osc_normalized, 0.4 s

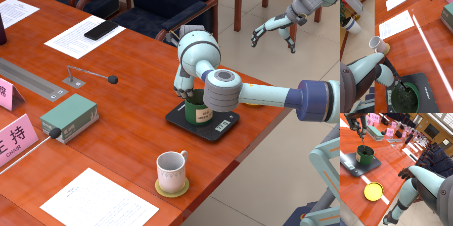R 465 -73 965, -1 0 -100, 97 26 -1, 96, tips 15 -21 117, 21 115 119, 4 116 120, -13 115 117. L 597 258 912, 13 -33 -94, 28 -89 35, 0, tips 16 -40 124, 17 -52 125, 7 -45 63, -10 -44 56. Camera -331 1417 2041, 51 -59 -63, -78 -62 -5

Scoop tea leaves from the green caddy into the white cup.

[0.000, 0.000, 0.000, 0.000, 0.000, 0.000, -1.00, 0.000, 0.000, 0.000, 0.000, 0.000, 0.000, 0.000, 0.000, 0.000, 0.000, 0.000, 0.000, 0.000, -0.032, -0.121, -0.264, -0.033, -0.004, 0.99, 0.000, 0.000, 0.000, 0.000, 0.000, 0.000, 0.000, 0.000, 0.000, 0.000, 0.000, 0.000]
